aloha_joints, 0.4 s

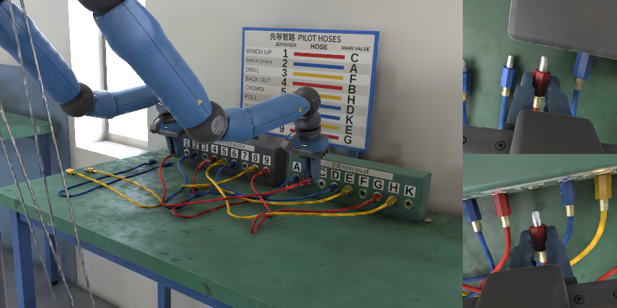R joints 13 34 67 3 -86 -13, 674 -341 86, 26 0 -97, 1 -100 0, 17. L joints -3 33 63 -1 -81 3, 688 188 57, 26 0 -96, 0 -100 0, 17. Torso joints 747. Base. Camera -542 -999 495, 77 59 -25, 62 -79 2
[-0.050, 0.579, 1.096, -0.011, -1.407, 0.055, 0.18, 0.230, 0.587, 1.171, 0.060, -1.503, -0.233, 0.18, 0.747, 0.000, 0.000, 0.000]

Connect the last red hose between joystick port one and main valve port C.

[-0.050, 0.579, 1.094, -0.010, -1.405, 0.053, 0.00, 0.221, 0.631, 1.009, 0.058, -1.378, -0.230, 0.00, 0.747, 0.000, 0.000, 0.000]
